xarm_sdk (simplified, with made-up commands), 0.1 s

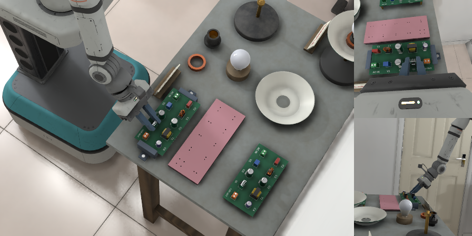R 516 -227 850, 67 -5 -74, -8 -100 0, 17. Camera 883 -785 2357, -19 37 -91, 87 50 2
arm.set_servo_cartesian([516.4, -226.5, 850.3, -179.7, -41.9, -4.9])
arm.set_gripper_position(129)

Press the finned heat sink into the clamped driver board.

arm.set_servo_cartesian([516.7, -226.6, 852.2, -179.5, -41.2, -5.1])
arm.set_gripper_position(0)
